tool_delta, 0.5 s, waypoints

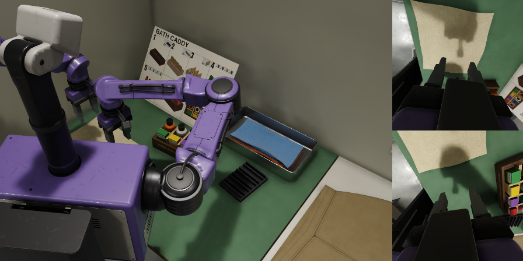R -253 905 875, 0 100 0, 71 0 71, 51. L -382 904 1002, 0 100 0, 70 0 72, 51. Base. Camera 1062, 0 70 71, 100 0 0

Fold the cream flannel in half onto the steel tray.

R499502500500500501500 L500503500 B491500550
